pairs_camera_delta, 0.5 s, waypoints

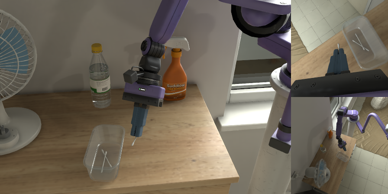R -22 88 797, -19 98 1, -94 -19 27, 1. Camera 624, 0 -82 -57

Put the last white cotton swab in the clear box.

position x=-71 y=+11 z=-20 rotation rx=+2.5 ry=-11.6 rz=-8.5 grip=-1
